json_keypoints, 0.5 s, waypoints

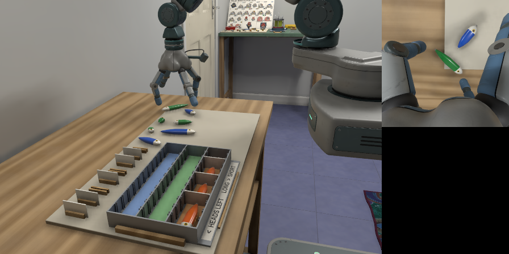R 580 -156 47, 0 0 -100, 71 70 0, 109, tips 0 -64 157, 124 0 138, 0 64 157, -124 0 139. Base. Camera 235 796 370, 28 -88 -39, -96 -29 -4
{"arm": {"points": [579.8, -156.4, 166.7, 534.1, -201.9, 46.5, 626.1, -110.8, 46.8], "thumb": [0.0, -64.2, 157.3], "index": [123.9, 0.0, 138.2], "middle": [0.0, 64.2, 157.4], "ring": [-123.5, 0.0, 138.6]}, "base": [0.0, 0.0, 0.000]}

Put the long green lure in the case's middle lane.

{"arm": {"points": [583.2, -144.3, 147.4, 537.6, -189.9, 27.3, 629.4, -98.6, 27.6], "thumb": [0.0, -64.0, 157.2], "index": [124.2, 0.0, 137.9], "middle": [0.0, 64.1, 157.1], "ring": [-123.1, 0.0, 138.9]}}
